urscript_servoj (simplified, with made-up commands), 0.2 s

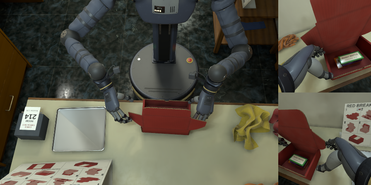R joints 48 48 -43 105 62 -53 57, 599 -139 133, 7 65 -76, 100 -2 8, 80, tips 15 -1 124, 21 94 126, 4 94 125, -13 95 121, -27 94 107. L joints 39 29 -28 107 41 -84 48, 581 132 90, -1 -39 -92, -100 -4 2, 80, tips 17 1 124, 21 -95 125, 4 -95 125, -13 -94 122, -27 -93 108. Torso joints 614. Base. Camera 1015 6 1218, -42 -9 -90, -7 100 -7
right: servoj([0.8434, 0.8300, -0.7519, 1.8319, 1.0827, -0.9248, 0.9865])
right: rq_move(42)
right: set_thumb([0.015, -0.001, 0.124])
right: set_index([0.021, 0.094, 0.126])
right: set_middle([0.004, 0.094, 0.125])
right: set_ring([-0.013, 0.095, 0.121])
right: set_little([-0.027, 0.094, 0.107])
left: servoj([0.6864, 0.5064, -0.4822, 1.8657, 0.7070, -1.4657, 0.8345])
left: rq_move(41)
left: set_thumb([0.017, 0.001, 0.124])
left: set_index([0.021, -0.095, 0.125])
left: set_middle([0.004, -0.095, 0.125])
left: set_ring([-0.013, -0.094, 0.122])
left: set_little([-0.027, -0.093, 0.108])
set_torso([0.614])
set_base([0.000, 0.000, 0.0000])

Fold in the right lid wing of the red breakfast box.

right: servoj([0.8031, 0.8588, -0.7424, 1.9292, 1.0261, -0.9377, 1.0710])
right: set_middle([0.004, 0.095, 0.125])
right: set_little([-0.027, 0.096, 0.107])
left: servoj([0.6522, 0.5078, -0.4985, 1.8537, 0.6752, -1.4387, 0.8299])
left: rq_move(43)
left: set_thumb([0.003, 0.001, 0.123])
left: set_index([0.016, -0.093, 0.126])
left: set_middle([0.004, -0.094, 0.125])
left: set_ring([-0.013, -0.095, 0.122])
left: set_little([-0.028, -0.095, 0.107])
set_torso([0.613])
set_base([0.000, 0.000, 0.0004])
